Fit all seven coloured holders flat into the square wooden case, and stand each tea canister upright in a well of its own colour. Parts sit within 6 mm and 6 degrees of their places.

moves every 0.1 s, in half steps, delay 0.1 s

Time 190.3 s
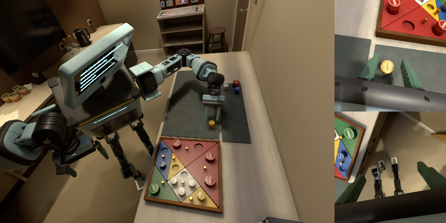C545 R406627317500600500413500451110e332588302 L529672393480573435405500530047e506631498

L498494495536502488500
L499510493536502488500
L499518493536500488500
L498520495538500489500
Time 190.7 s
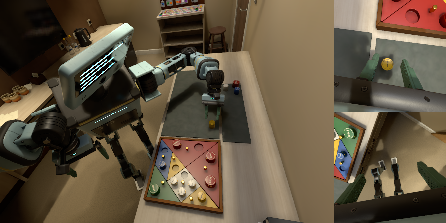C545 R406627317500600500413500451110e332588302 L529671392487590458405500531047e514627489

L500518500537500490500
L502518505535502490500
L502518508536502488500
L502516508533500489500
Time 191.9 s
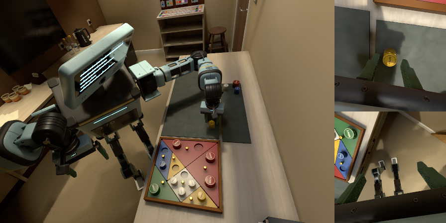C545 R406627317500600500413500451110e332588302 L529679394500600500405500531047e525626471

L502530501
L502516501500500500475
L500508500
hold
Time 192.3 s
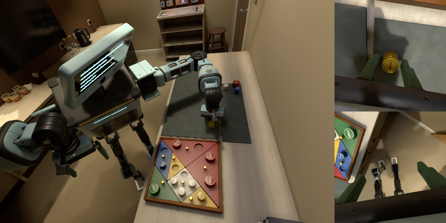C545 R406627317500600500413500451110e332588302 L530685394500600500405500531040e525627471

hold
hold
L500474500
L497444496
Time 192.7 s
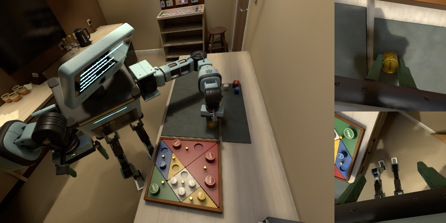C545 R406627317500600500413500451110e332588302 L529685394500600500405500531031e525627471

L484426482
L470426468
L452446446
Re500500500 L435468431e525488420
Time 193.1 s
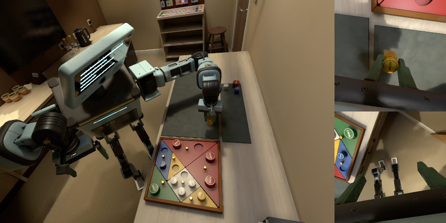C545 R406627317500600500413500451110e332588302 L525670389501600500405501531031e527626467

L429486425e524484410
L428492422
L428500422501502503500
L427500421
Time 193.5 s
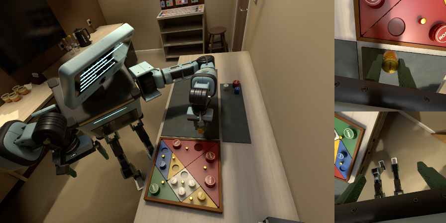C545 R406627317500600500413500451110e332588302 L510667373500600500405500531031e532623448

L427500424
L429500425498500499500e490490397
L428500422e485488398
L428500422e477492399
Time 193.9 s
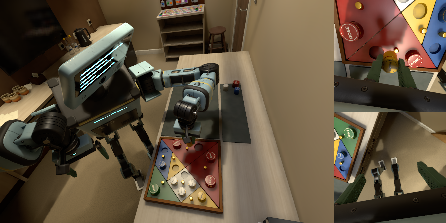C545 R406627317500600500413500451110e332587302 L494667356500600500405500532031e532622425

L429504425e471498402
L434508428e466494411
L447524442e471504432
L464540462
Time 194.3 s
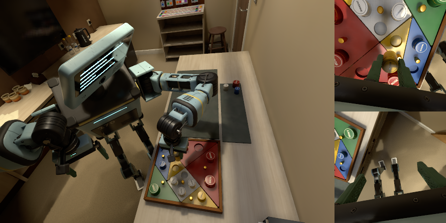C545 R406627317500600500413500451110e332587302 L479668339500600500405500532031e526620403

L483548482
L497542494
L500526500
hold
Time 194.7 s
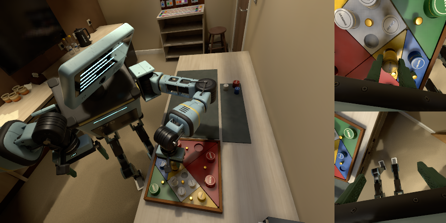C545 R406627317500600500413500451110e332588302 L475678336500600500405500532031e523625397

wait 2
L502502501
L502506501
L500508500
L500510500
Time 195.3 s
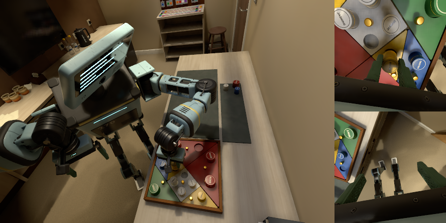C545 R406627317500600500413500451110e332588302 L475678336500600500405500532031e523626397

L500512500
L500512500
L500510500
L500510500
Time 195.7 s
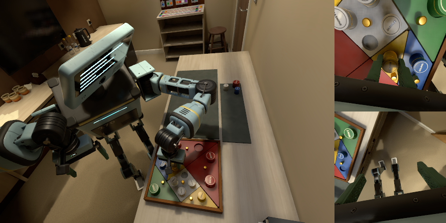C545 R406627317500600500413500451110e332588302 L475681336500600500405500532031e523627397

L500510500
hold
hold
L500500500500500500510
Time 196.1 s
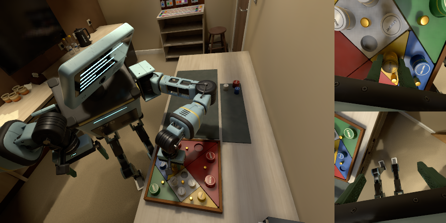C545 R406627317500600500413500451110e332588302 L475682336500600500405500532031e523628397

hold
hold
hold
hold
L500470500
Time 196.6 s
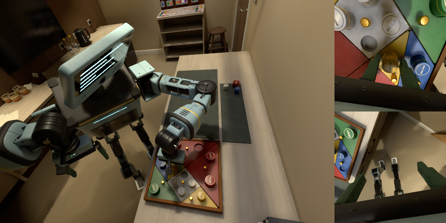C545 R406627317500600500413500451110e332588302 L475682336500600500405500532041e523628397

L504442505500500500506
L522440526
L543452551500498500500e526474557
L561472567500494500500e534480584
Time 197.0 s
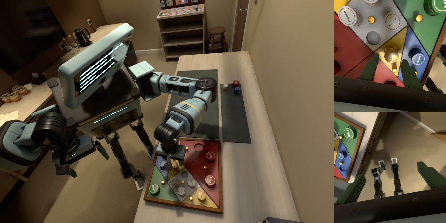C545 R406627317500600500413500451110e332588302 L477673338500600500405500532047e524624400

L569490578502494501500
L573498583502494501500
L573502583502494501500
L572500580500494500500
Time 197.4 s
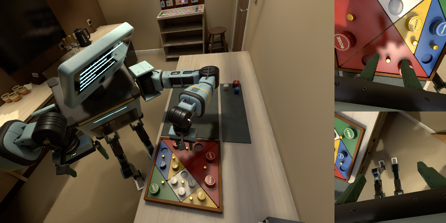C545 R406628317500600500413500451110e332587302 L492669355500600500404500528047e531622421

L574500581500492500500
L572500580500492500500
L573500583501494498500
L573500583501494498500
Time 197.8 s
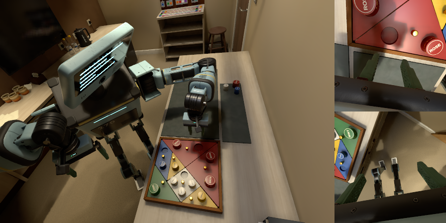C545 R406627317500600500413500451110e332587302 L508669372499600499403500522047e532624446

L572500582502494501500
L572500582502492501500
L573502583500492500500
L574500581501494498500e468506576
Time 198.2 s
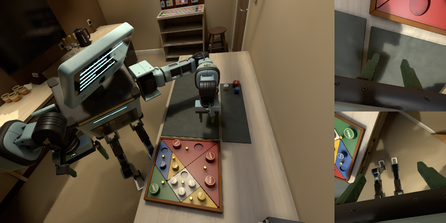C545 R406627317500600500413500451110e332587302 L524669391499600500402499517047e527625467

L574500581501494498500e467508564
L572500580500494500500e469508558
L572500582500494500500e469506549
L573500583501492498500e471506541
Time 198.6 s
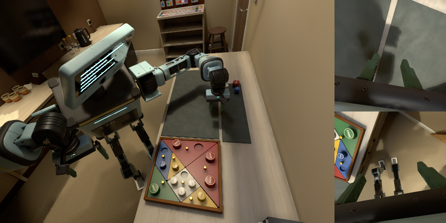C545 R406627317500600500413500451110e332588302 L540669409499600500401499513047e519626482

L572502582501492498500e475504534
L574500581501494498500e479502527
L572500580501494498500e486502517
L572502582500492500500
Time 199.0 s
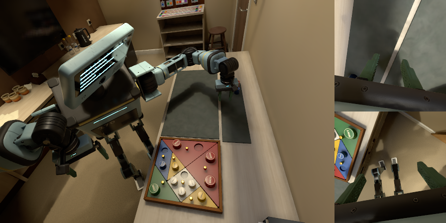C545 R406627317500600500413500451110e332588302 L556669427500600500400500508047e513627490

L573502583500492500500
L572500580501494498500
L568502576501494498500
L561510567501494498500
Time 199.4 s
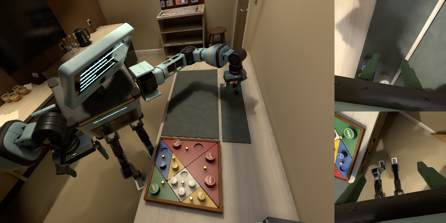C545 R406627317500600500413500451110e332588302 L572670445499600500400499502047e512627491

L550520554501494498500e510506490
L535530537501494498500
L519532519501496498500
L509520509
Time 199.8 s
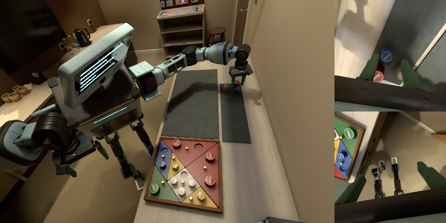C545 R406627317500600500413500451110e332588302 L583674458500600500400500498047e513627490

L504506502
hold
hold
hold
L499514497
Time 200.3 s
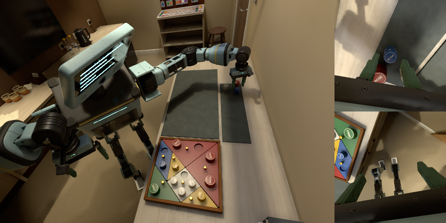C545 R406627317500600500413500451110e332588302 L584676459500600501400500497047e513627489

L499528497
L500534500
L499532502
L500524500
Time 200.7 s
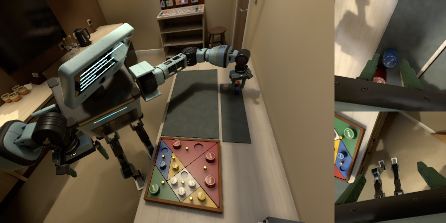C545 R406627317500600500413500451110e332588302 L584681459500600501400500497047e513627490

L500514500500498500475
L500508500
L500504500
hold
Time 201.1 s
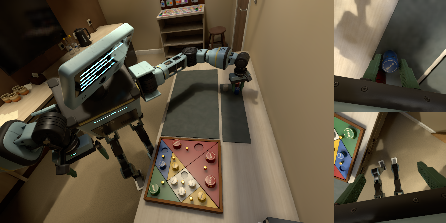C545 R406627317500600500413500451110e332588302 L584685459500600501400500496032e513627490

hold
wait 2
L500472500
L497444496
L488428480
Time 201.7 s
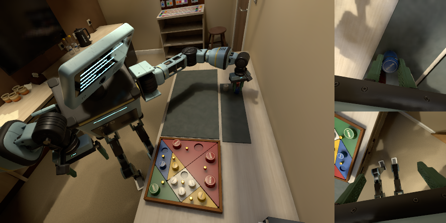C545 R406627317500600500413500451110e332588302 L584683459500600501400500496031e513627490

L478428461500502500500
L463446439e501502498
L451470423e505506496
L444486415e507504492
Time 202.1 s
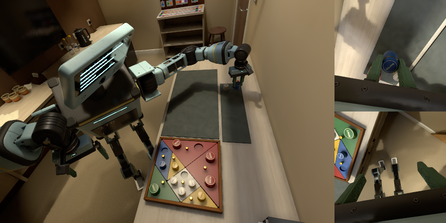C545 R406628317500600500413500451110e332588302 L579669451501600501400501497031e513626490

L440496413e507500490
L438502414e512500486
L437500416
L435500419
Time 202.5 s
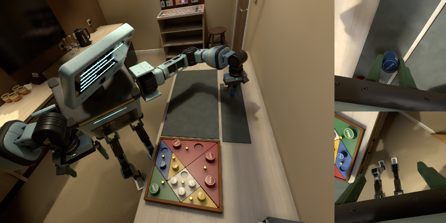C545 R406627317500600500413500451110e332588302 L566667432501600501400501497031e515627488

L431500422
L430500423
L427500424
L426500426
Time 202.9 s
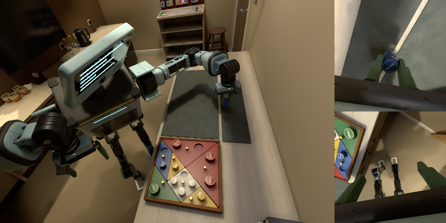C545 R406627317500600500413500451110e332588302 L551667414501600501400501497031e518626483

L425500428
L422498430
L418498433
L416500436
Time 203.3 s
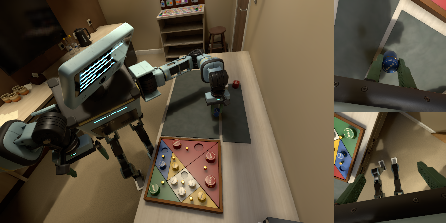C545 R406627317500600500413500451110e332588302 L534667398501600500400501497031e524625474

L417500439
L414500440e525494429
L412500443e522490426
L410498447e517490418
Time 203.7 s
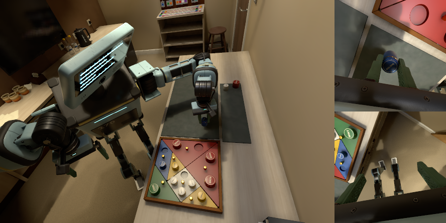C545 R406627317500600500413500451110e332587302 L516667385501600500400501497031e529625459

L409498450e513492414
L407500454501502503500e508490409
L406500456
L405500457
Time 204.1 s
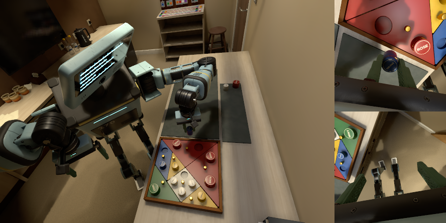C545 R406627317500600500413500451110e332588302 L495667373500600500400500498031e532622440

L401500460
L403504465e479488395
L408510468e474490402
L427524476
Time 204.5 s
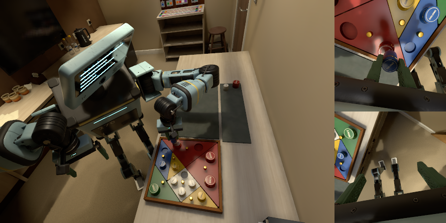C545 R406627317500600500413500451110e332588302 L474667365500600500400500498031e530620417

L451538485500500500500
L476546494
L492542498
L500526500
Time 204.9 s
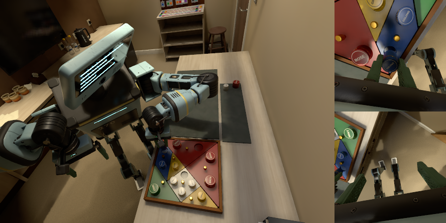C545 R406627317500600500413500451110e332588302 L462675361500600500400500498031e526623404

hold
hold
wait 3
L502502501
hold
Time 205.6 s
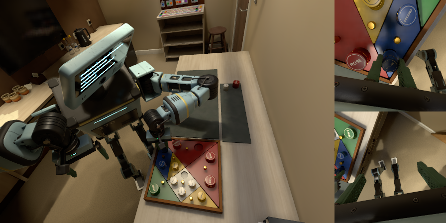C545 R406627317500600500413500451110e332588302 L462678361500600500400500498031e526625404

L500506500
L500510500
L500512500
L500512500
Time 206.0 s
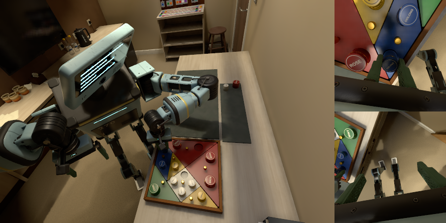C545 R406627317500600500413500451110e332588302 L462679361500600500400500498031e526626404

L500512500
L500510500
L500506500
hold
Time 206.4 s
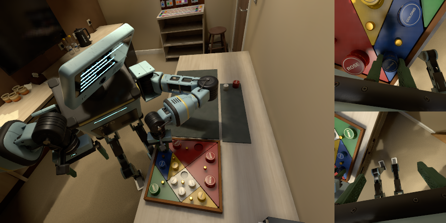C545 R406627317500600500413500451110e332588302 L462682361500600500400500498031e526627404

L500502500
hold
L500502500500500500510
hold
L500500500
L500498500
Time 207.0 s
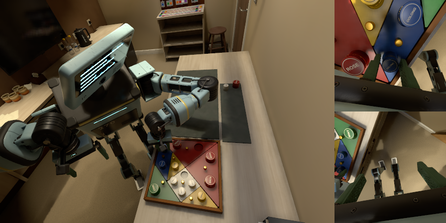C545 R406627317500600500413500451110e332588302 L462682361500600500400500498041e526627404

hold
hold
L500470500
L506442501500500500506e500464504
